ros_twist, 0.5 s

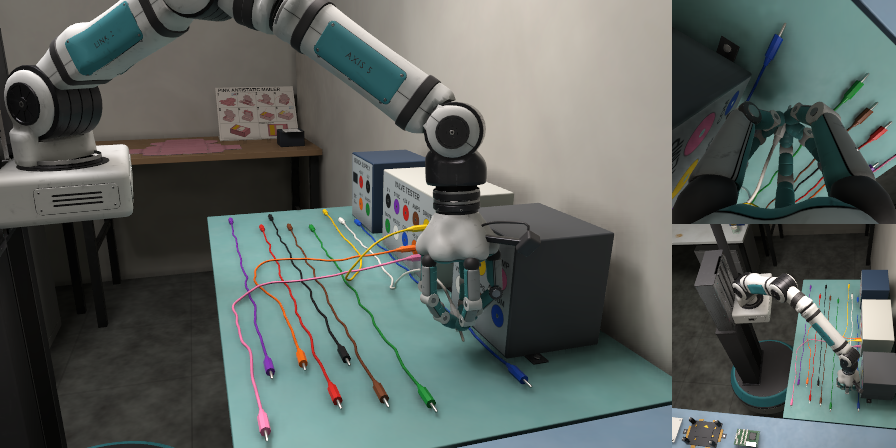R 565 -473 59, 1 -11 -99, -88 47 -6, 6, tips 0 -10 142, 11 -4 143, 6 7 142, -5 13 144, -12 -7 144. Base. Camera 184 -1027 393, 33 90 -29, 94 -35 -1

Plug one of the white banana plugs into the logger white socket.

twist: {linear: {x: -0.036, y: 0.021, z: 0.040}, angular: {x: -0.27, y: -0.02, z: 0.36}}
gripper: {position: 0.003}
thumb: {thumb_x: 0.000, thumb_y: 0.000, thumb_z: 0.000}
index: {index_x: 0.000, index_y: 0.000, index_z: 0.000}
middle: {middle_x: 0.000, middle_y: 0.000, middle_z: 0.000}
ring: {ring_x: 0.000, ring_y: 0.000, ring_z: 0.000}
little: {little_x: 0.000, little_y: 0.000, little_z: 0.000}
cmd_vel: {linear: {x: 0.000, y: 0.000}, angular: {z: 0.000}}
